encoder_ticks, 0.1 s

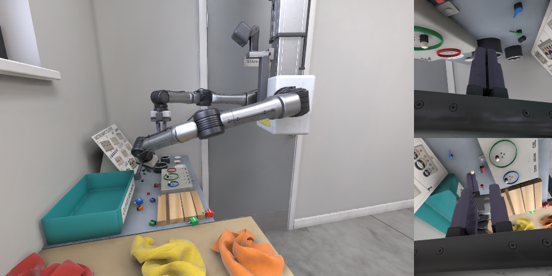R joints 92 2 -90 54 95 -88 -38, 640 35 1113, 0 9 -100, -100 0 0, 19. L joints 80 20 -107 45 139 -57 75, 689 123 939, 2 -61 -79, 93 -28 24, 1. Torso joints 400. Base. Camera 412 1014 1292, -1 -98 -22, -100 1 -1
3098,2074,1030,2667,3124,1049,1619,19,2962,2271,826,2562,3627,1401,2902,1,400,0,0,2048

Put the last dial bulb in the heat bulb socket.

2997,2112,1112,2646,3163,1206,1522,19,2936,2292,897,2574,3633,1377,3086,0,401,0,0,2048
